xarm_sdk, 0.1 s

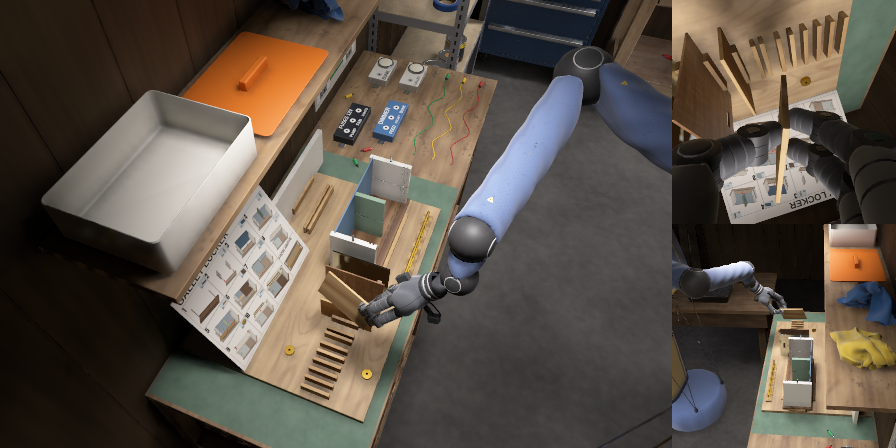R 807 -62 244, 63 16 -76, 12 95 30, 0, tips 0 -11 176, 15 11 177, -15 11 178. Base. Camera 615 493 1332, 28 -54 -79, -89 -45 -1
arm.set_servo_cartesian([807.4, -61.9, 244.4, 158.4, 35.0, 159.7])
arm.set_gripper_position(0)
arm.move_thumb(0.0, -11.2, 175.7)
arm.move_index(15.2, 10.8, 177.3)
arm.move_middle(-15.2, 11.0, 177.6)
base.move(0.0, 0.0, 0.0)

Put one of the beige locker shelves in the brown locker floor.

arm.set_servo_cartesian([800.6, -71.4, 266.9, 148.9, 37.2, 149.1])
arm.move_thumb(0.0, 14.1, 161.5)
arm.move_index(15.2, -8.5, 167.8)
arm.move_middle(-15.2, -9.4, 168.0)
base.move(-0.1, 0.0, 0.0)
